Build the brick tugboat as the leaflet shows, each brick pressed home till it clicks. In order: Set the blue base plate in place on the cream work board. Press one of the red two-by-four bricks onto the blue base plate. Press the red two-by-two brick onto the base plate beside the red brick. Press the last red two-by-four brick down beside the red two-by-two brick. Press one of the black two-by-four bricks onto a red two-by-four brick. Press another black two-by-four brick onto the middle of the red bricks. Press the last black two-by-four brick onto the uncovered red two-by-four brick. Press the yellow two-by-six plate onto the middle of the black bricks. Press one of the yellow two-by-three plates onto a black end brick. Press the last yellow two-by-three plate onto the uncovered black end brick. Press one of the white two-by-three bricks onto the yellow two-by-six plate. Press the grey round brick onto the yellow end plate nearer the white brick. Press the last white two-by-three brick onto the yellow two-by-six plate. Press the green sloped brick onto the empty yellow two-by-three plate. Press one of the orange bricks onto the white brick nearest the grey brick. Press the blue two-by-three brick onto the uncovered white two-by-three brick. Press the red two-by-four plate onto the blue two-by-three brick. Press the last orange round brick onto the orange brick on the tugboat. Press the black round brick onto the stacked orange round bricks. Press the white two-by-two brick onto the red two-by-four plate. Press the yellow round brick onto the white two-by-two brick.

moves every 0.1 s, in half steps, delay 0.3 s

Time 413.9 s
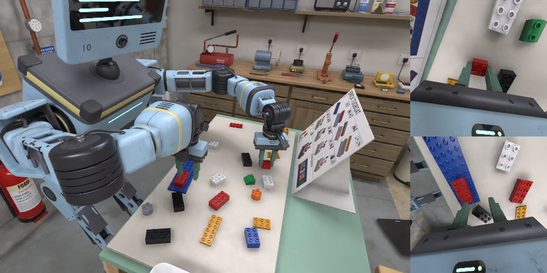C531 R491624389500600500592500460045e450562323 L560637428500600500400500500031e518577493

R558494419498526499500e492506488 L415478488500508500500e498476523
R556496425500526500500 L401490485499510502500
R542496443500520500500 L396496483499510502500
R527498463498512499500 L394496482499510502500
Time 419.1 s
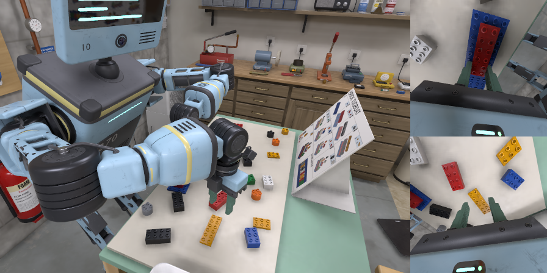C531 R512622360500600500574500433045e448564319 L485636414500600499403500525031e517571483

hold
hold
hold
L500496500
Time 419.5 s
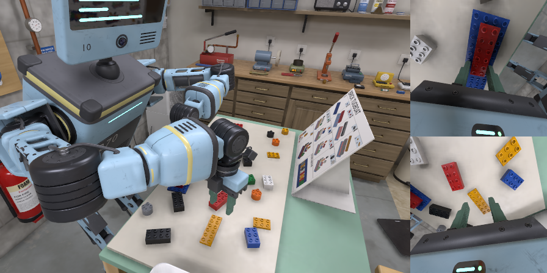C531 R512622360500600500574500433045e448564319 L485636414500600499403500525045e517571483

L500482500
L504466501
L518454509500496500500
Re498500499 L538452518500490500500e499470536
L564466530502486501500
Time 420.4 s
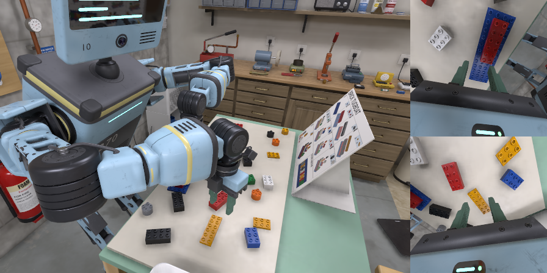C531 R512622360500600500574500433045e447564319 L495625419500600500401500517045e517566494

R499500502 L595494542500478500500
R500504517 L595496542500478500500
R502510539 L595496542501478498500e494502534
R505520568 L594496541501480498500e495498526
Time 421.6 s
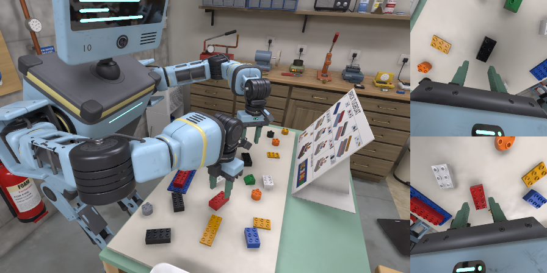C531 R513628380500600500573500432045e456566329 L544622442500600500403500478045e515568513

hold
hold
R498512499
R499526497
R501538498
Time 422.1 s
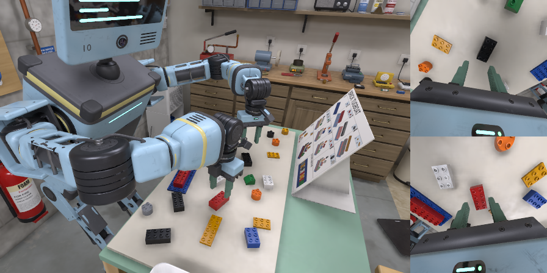C531 R513628380500600500573500432045e456566329 L544622442500600500403500477045e515568513

R500542500
R500532500
R500516500
R500506500
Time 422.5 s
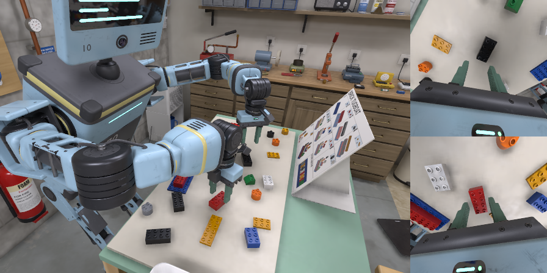C531 R513635380500600500573500432045e457570329 L544622442500600500403500477045e515568513

hold
R500500500
R500500500502500501460
R500500500502500501460
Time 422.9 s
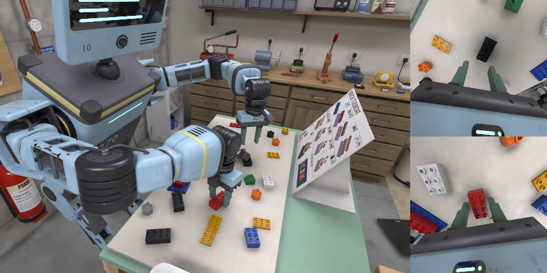C531 R513637380500600500573500432045e457571329 L544622442500600500403500477045e515568513

R500500500500500500465
hold
R499490502
R499476504e496478500
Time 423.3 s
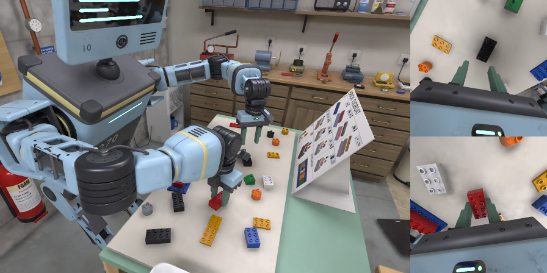C531 R513637380500600500573501432031e457571329 L544622442500600500403500477045e515568513

R492464516500494500500
R479462539500486500500
R466470564500480500500
R457482582500476500500
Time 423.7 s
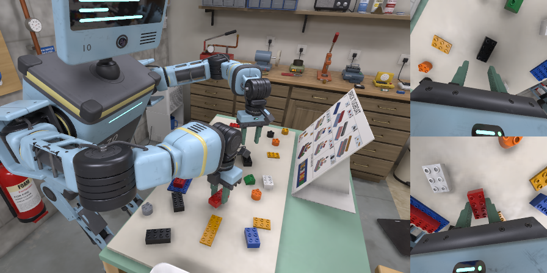C531 R512633381500600500575500433031e457568329 L544622442500600500403500477045e515568513

R451492591500474500500
R450494595500472500500
R450494595500470500500
R450494595502470501500
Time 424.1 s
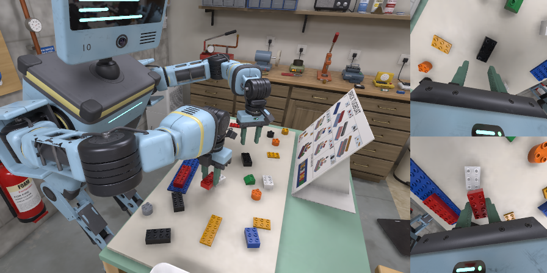C531 R503628398500600500585500447031e460565335 L544622442500600500403500477045e515568513

R453496587502474501500
R459500576500478500500e520494554
R470504557500482500500e514496542
R483508530e507498522
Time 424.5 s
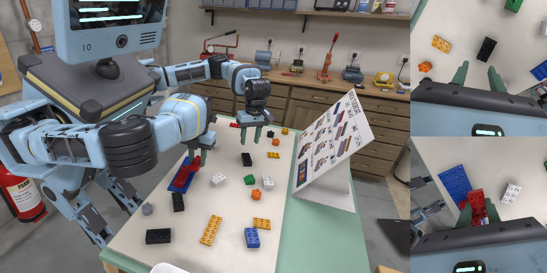C531 R492627417500600500594500466031e465563346 L544622442500600500403500477045e515568513

R494506511502496501500
hold
hold
L500500500
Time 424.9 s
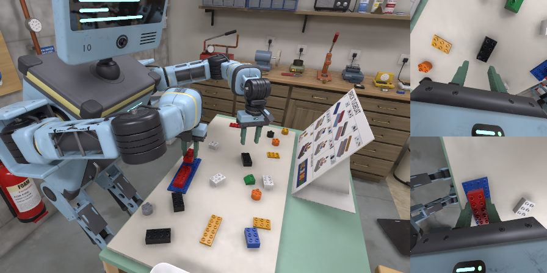C531 R487628425500600500597500475031e467563352 L544623442500600500403500477045e515569513

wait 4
R498508499500502500500
R499514497
R499520497500502500500
R499522497
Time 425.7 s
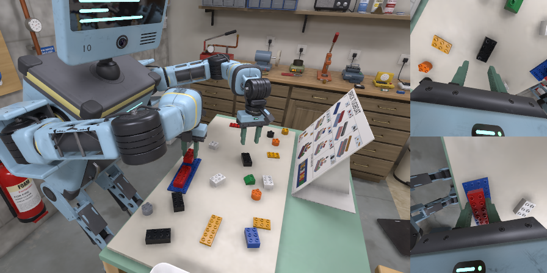C531 R488628425500600501597500475031e467563352 L544622442500600500403500477045e515568513

R499520497
R499514497
R499510497
R501510498
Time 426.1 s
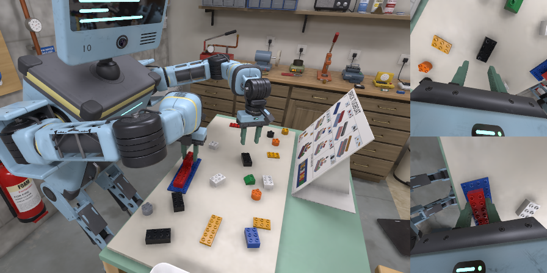C531 R487633425500600501596500474031e467565352 L544622442500600500403500477045e515568513

R503508499
R505506498
R503506499
R500504500
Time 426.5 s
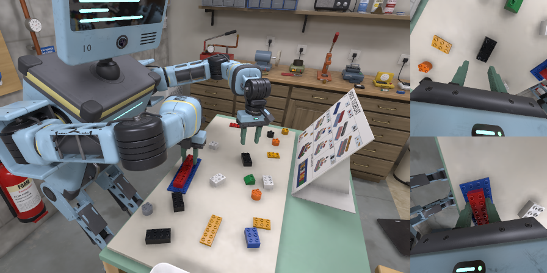C531 R487635424500600500596500473031e467566352 L544622442500600500403500477045e515568513

R499514502
R502524501
R502532501
R502534501
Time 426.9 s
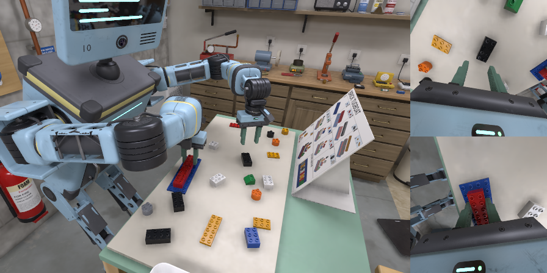C531 R487635424500600501596500474031e467567352 L544622442500600500403500477045e515568513

R502534501
hold
hold
R500522500
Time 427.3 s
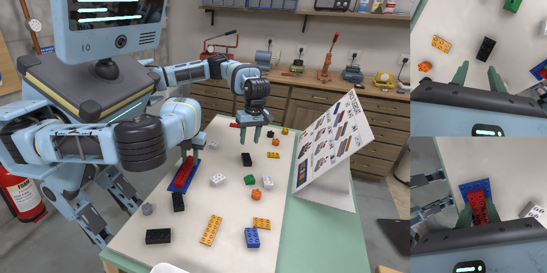C531 R487636424500600501596500474031e467567352 L544622442500600500403500477045e515568513

R500510500
R500506500
R500502500499500502514
hold
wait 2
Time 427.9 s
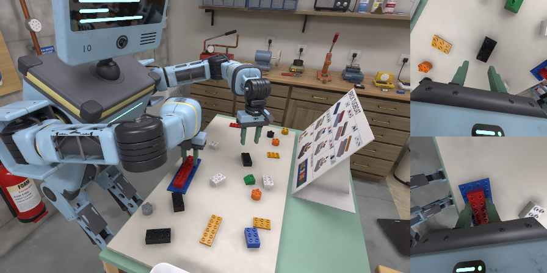C531 R487636424500600501596500474031e467567352 L544622442500600500403500477045e515568513

R498496499
R498484495500502500500
R497468486500506500500
R489458460500514500500
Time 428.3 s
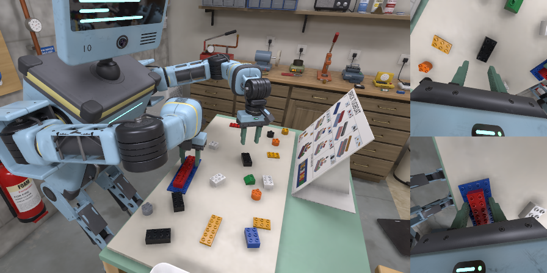C531 R487636424500600500596500474045e467567352 L544622442500600500403500477045e515568513

R480454433500524500500
R473458411500532500500e450466415
R471462400500536500500e440470409 L497500497
R470466397500538500500e433478411 L488502487
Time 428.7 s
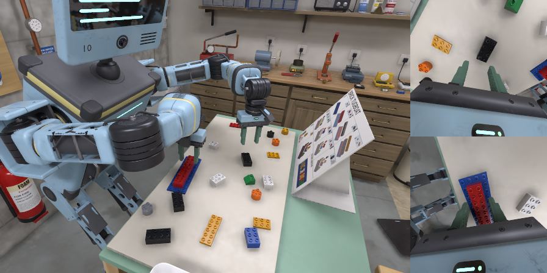C531 R486629418500600500594500466045e463562343 L544622442500600500403500477045e515568513

R467466398500538500500e425482415 L474504473
R468466396499536502500e419486419 L452504452
R468466396499536502500e415490426 L432506436
R470466397499538502500e410492432 L425506427
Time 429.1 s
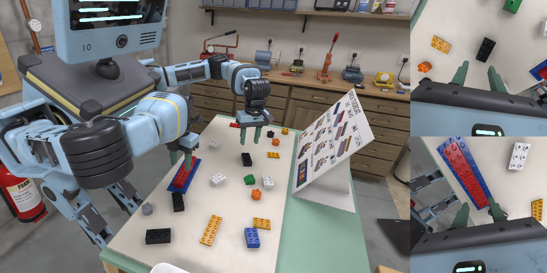C531 R479621397500600501582500442045e449557323 L542623440500600500403500477045e515568511

R470466397497538501500 L423508427
R470466397498536499500 L423508427
R469466399500536500500 L423508427
R470466397499538502500 L423508425
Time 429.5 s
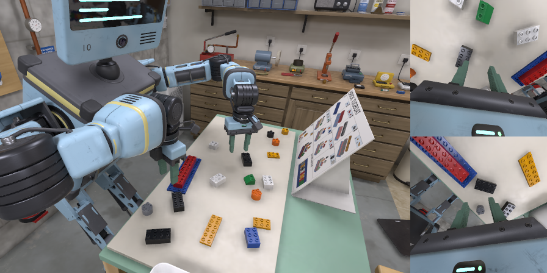C531 R473613374500600501562501422045e429555308 L528624426500600500403500477045e517567500

R469466399497538501500e411510469 L423506427
R469464399497536501500e413508476 L423508427
R472468404499534502500e425512483 L423508427
R477476423500528500500 L423508427
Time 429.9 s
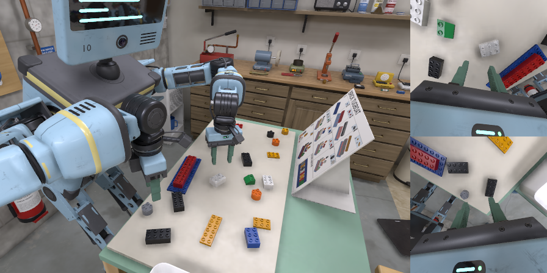C531 R467606352500600501538501408045e409558298 L512625409500600500403500477045e516567483

R485484449498518499500 L425508425
R494492476498510499500 L425508427e467496415
R498496493 L430506431
L445504448
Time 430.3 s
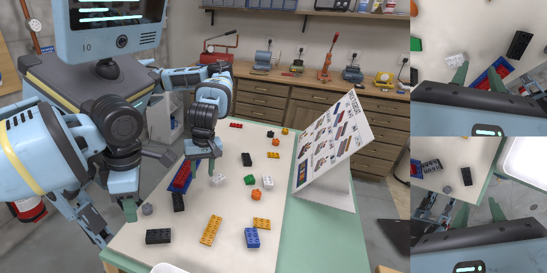C531 R461600334500600501516501401045e396561295 L495627393500600500403500477045e512567465

L462504465
L483502483
hold
hold
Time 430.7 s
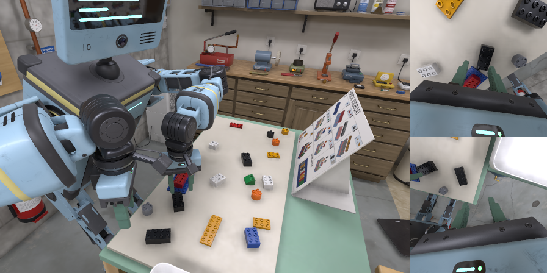C531 R460599332500600500513500401045e395561295 L482628379500600500403500477045e505567451

hold
hold
hold
hold
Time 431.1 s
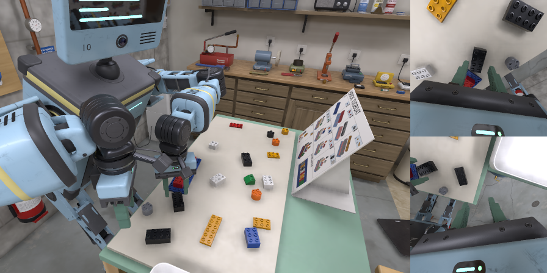C531 R461599332500600500513500401045e395561295 L481628378500600500403500477045e505567450

L502506501
L502516501
L504528501
L504536501
L502534501
L500526500
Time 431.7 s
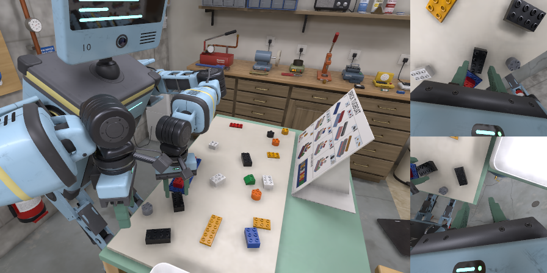C531 R461599332500600500513500401045e395561295 L481631378500600500403500477045e505569451

L500518500
L500510500
hold
hold
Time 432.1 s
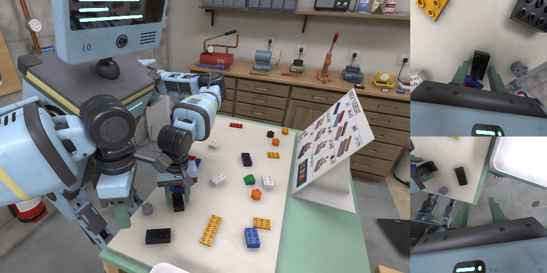C531 R461599332500600500513500401045e395561295 L482637378500600500403500477045e506572450

L500500500500500500460
L500500500500500500460
L500500500500500500460
L500500500500500500469
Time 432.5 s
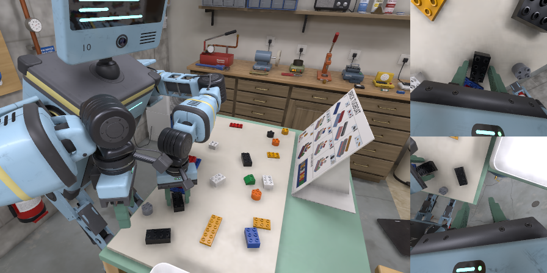C531 R461599332500600500513500401045e395561295 L482638378500600500403500477045e506572450

L500496500
L500484500
L500468504500502500500
L499460515500512500500
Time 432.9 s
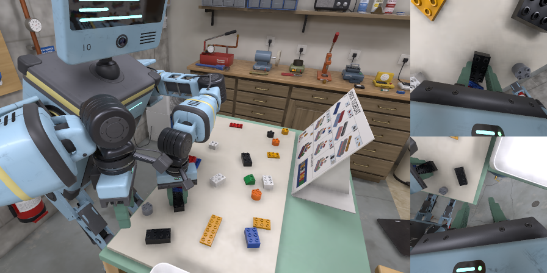C531 R461599332500600500513500401045e395561295 L482638378500600500403500477031e506572450

L498460529500522500500
L497470542500530500500
L499482549502534501500
L499488549502536501500
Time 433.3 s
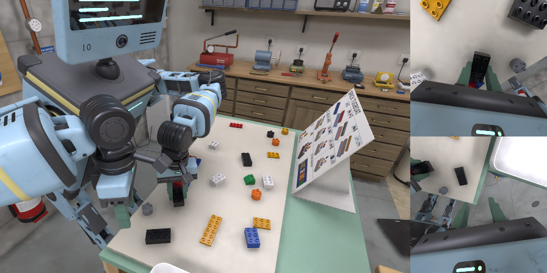C531 R461599332500600500513500401045e395561295 L481631380500600500401500483031e507568453

L497490548500536500500
L499496544500534500500
L499500538500528500500
L497504525502516501500
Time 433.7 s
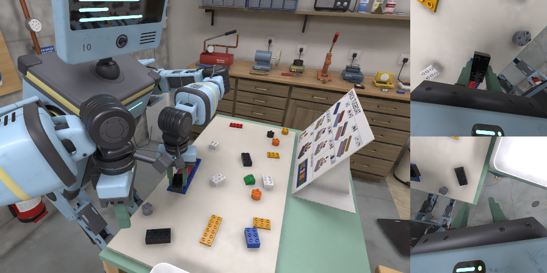C531 R461599332500600500513500401045e395561295 L481627390500600500400500509031e511567462

L498506510502508501500
L499506502
hold
hold
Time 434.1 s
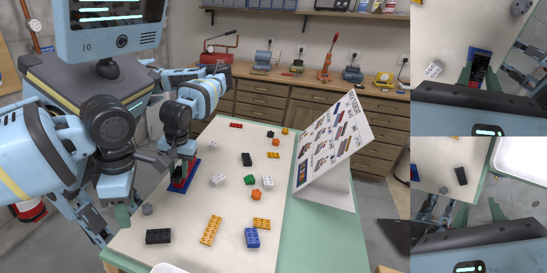C531 R461599332500600500513500401045e395561295 L480627397500600500403500526031e513567467

hold
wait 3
L502504501500498500500
L501508503
L501510503500498500500
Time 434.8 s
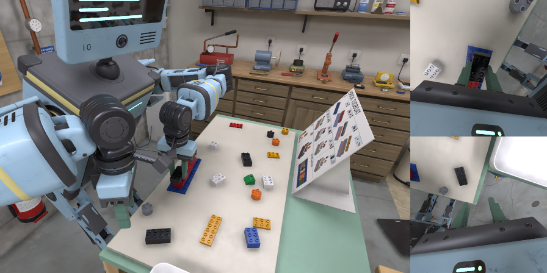C531 R461599332500600500513500401045e395561295 L480628397500600500404500527031e513567467

L501510503500498500500
L500510500
L500510500
L504508500
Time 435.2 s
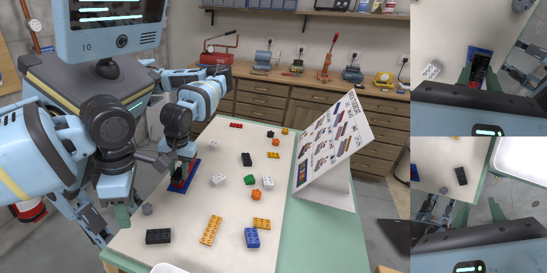C531 R461599332500600500513500401045e395561295 L480630398500600500403500525031e513568467

L506504500
L501502498e500496500
L496502499e496492494
L496512499
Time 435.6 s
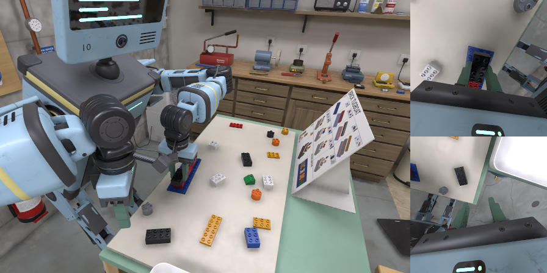C531 R460599332500600500513500401045e395561295 L481631398500600500403500525031e513569467

L500522500
L502528501
L502530501
L502532501
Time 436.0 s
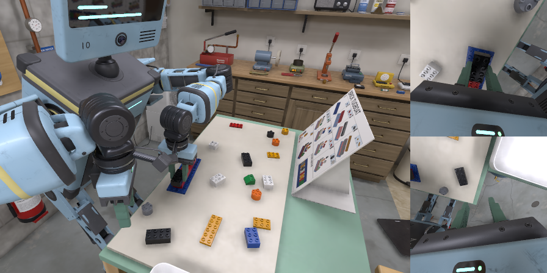C531 R461599332500600500513500401045e395560295 L480632398500600500403500525031e513569467

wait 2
L502520501
L500508500
L500504500
L500502500500500500513
L500500500
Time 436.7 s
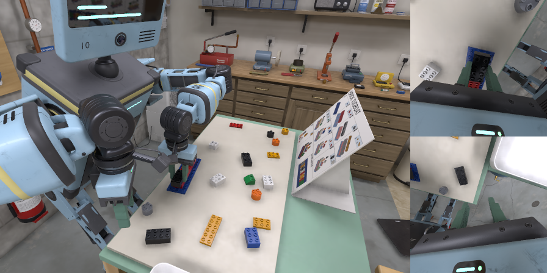C531 R460599332500600500513500401045e395561295 L480632398500600500403500525031e513569467

hold
hold
R502504501 L500496500
R507518509 L500484500
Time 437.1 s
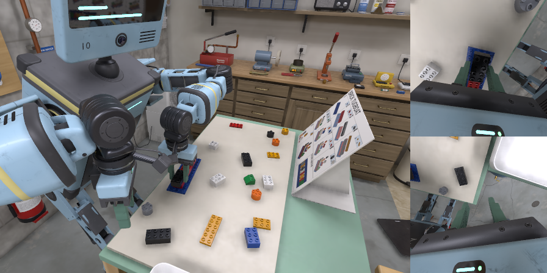C531 R461599332500600500513500401045e395561295 L480632398500600500403500525044e513569467

R513536518 L501468503
R522562532 L516454508500498500500
R531584543500502500500 L532448518500496500500
R534594547 L557466532500492500500
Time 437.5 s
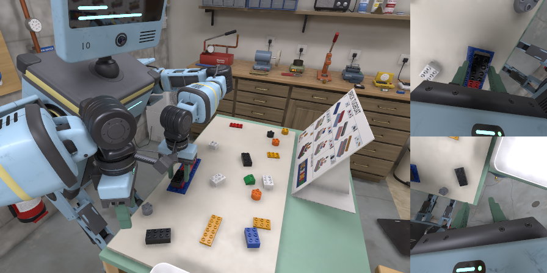C531 R462601333500600500513500401045e397561295 L480630398500600500403500525044e513567467

R534590547500502500500 L578486544502490501500
R525570537 L589502548502490501500
R516548525e531508507 L591508549500490500500
R508524512 L588510550500488500500e509508567
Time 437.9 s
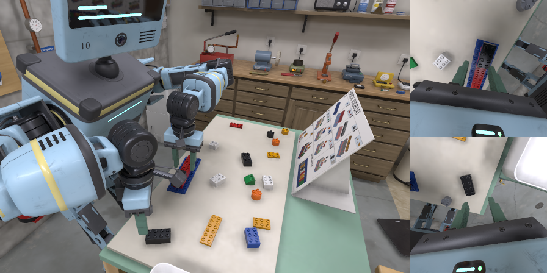C531 R468619342500600500512500401045e409565296 L489621403500600500402500521044e515564477

L586510549500488500500
L589510548498488499500
L589516548500490500500
L591512549501490498500
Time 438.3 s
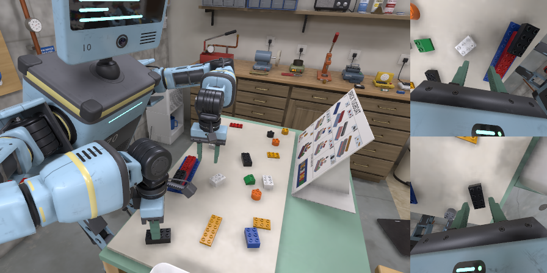C531 R471628347500600500512500401045e413566297 L509622414499600500401499513044e517566492

L589512548501488498500
L583514546500488500500
L576514541500490500500
L553510528501494498500
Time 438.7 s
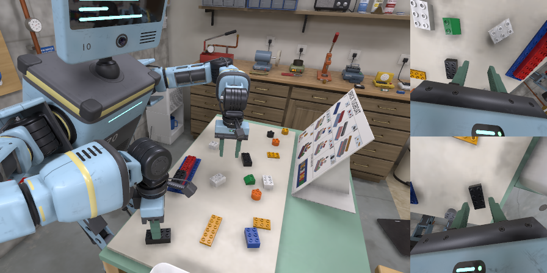C531 R471628347500600500512500401045e413566297 L528625425500600500400500504044e517570502

L530508516501496498500
L512504507
hold
hold
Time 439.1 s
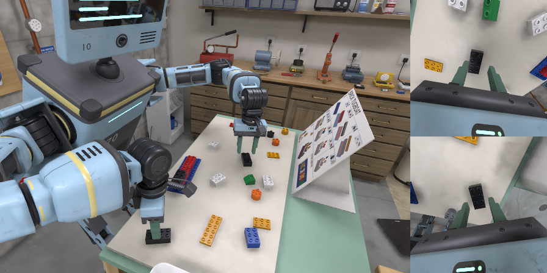C531 R471628347500600500512500401045e413566297 L542628433500600500400500498044e517572506

hold
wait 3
R499508502e503512499 Le504508501
R500516504500502500500
R500528506
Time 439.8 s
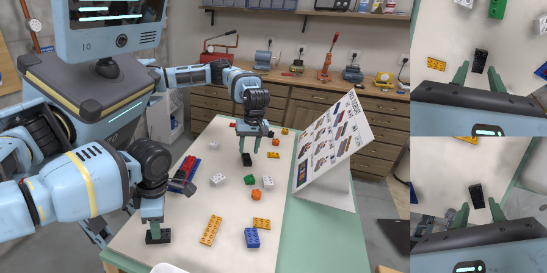C531 R471628347500600500512500401045e413566297 L543628434500600500400500498044e517572506

R502534505
R499538502
R500530500500502500500
R500520500
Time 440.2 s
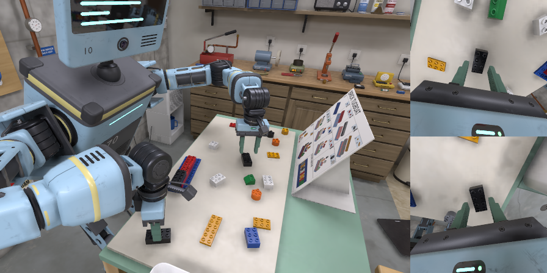C531 R471633348500600500511500401045e414570297 L543628434500600500400500498044e517573506

R500510500
R500504500
hold
hold
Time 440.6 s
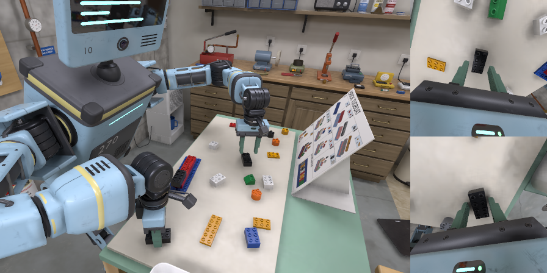C531 R471638348500600500510500401045e415572297 L543628434500600500400500498044e517573506

R500500500500500500460
R500498500500500500460
R500498500500500500460
R500500500
hold
R500500500500500500461
